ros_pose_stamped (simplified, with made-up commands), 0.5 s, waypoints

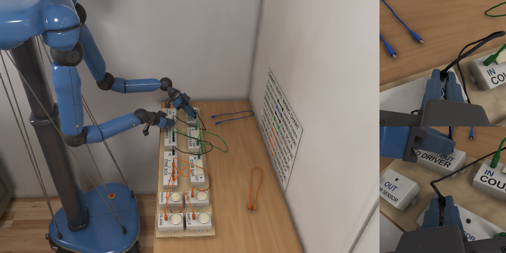R 482 -17 69, 72 40 -57, 49 -87 0, 10. L 614 32 70, 58 -50 -64, -65 -76 0, 10. Base. Camera 255 -1363 1059, 19 78 -60, 97 -23 1
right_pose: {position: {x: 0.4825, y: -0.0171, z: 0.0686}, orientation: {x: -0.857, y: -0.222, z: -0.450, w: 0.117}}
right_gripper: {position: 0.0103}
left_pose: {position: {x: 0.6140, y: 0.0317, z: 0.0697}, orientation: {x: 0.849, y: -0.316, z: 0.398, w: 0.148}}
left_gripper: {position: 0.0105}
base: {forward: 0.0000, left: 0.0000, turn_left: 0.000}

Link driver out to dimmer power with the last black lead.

right_pose: {position: {x: 0.4804, y: -0.0187, z: 0.0541}, orientation: {x: -0.863, y: -0.224, z: -0.438, w: 0.114}}
right_gripper: {position: 0.0001}
left_pose: {position: {x: 0.6113, y: 0.0329, z: 0.0548}, orientation: {x: 0.855, y: -0.316, z: 0.384, w: 0.148}}
left_gripper: {position: 0.0005}
base: {forward: -0.0001, left: 0.0000, turn_left: 0.000}
